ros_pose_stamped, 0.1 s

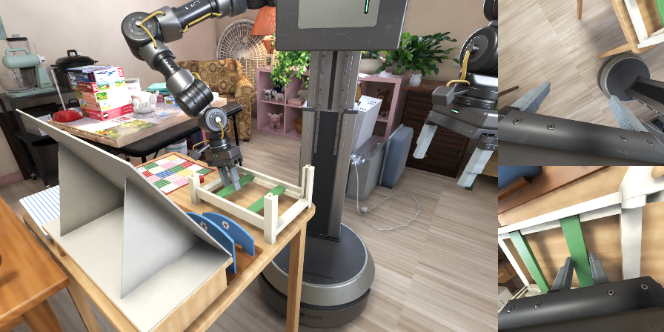R 382 -247 50, 11 27 -96, -34 -89 -29, 30. L 473 244 231, 8 -15 -99, -89 -45 0, 110. Base. Camera 1055 44 491, -84 -29 -46, -31 95 -3
right_pose: {position: {x: 0.3822, y: -0.2467, z: 0.0499}, orientation: {x: -0.972, y: 0.180, z: -0.028, w: 0.146}}
right_gripper: {position: 0.0296}
left_pose: {position: {x: 0.4730, y: 0.2443, z: 0.2311}, orientation: {x: 0.847, y: -0.524, z: 0.073, w: 0.045}}
left_gripper: {position: 0.1100}
base: {forward: 0.0000, left: 0.0000, turn_left: 0.000}

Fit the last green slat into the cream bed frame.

right_pose: {position: {x: 0.3823, y: -0.2468, z: 0.0488}, orientation: {x: -0.972, y: 0.181, z: -0.028, w: 0.145}}
right_gripper: {position: 0.0396}
left_pose: {position: {x: 0.4731, y: 0.2442, z: 0.2311}, orientation: {x: 0.847, y: -0.524, z: 0.073, w: 0.045}}
